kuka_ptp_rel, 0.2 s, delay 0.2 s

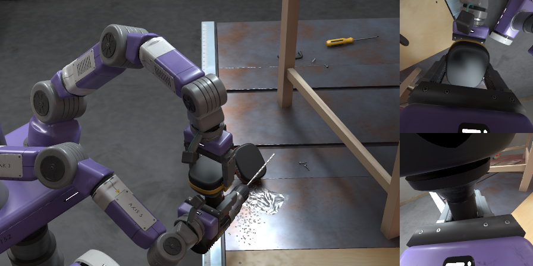R joints -39 88 -50 52 -56 -92 -118, 530 274 1043, -17 98 -6, 98 17 -1, 39. L joints 0 37 13 57 -32 93 110, 541 224 1159, -3 9 -100, -99 -16 1, 82. Torso joints 242. Camera 1287 -512 2155, -56 53 -64, 71 71 -3

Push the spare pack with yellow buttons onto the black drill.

R: PTP_REL {A1 0.02, A2 0.03, A3 -0.03, A4 -0.06, A5 0.03, A6 0.00, A7 0.03}
R: GRIP(29.0)
L: PTP_REL {A1 -0.01, A2 0.04, A3 -0.01, A4 -0.06, A5 0.00, A6 0.03, A7 -0.01}
L: GRIP(93.6)
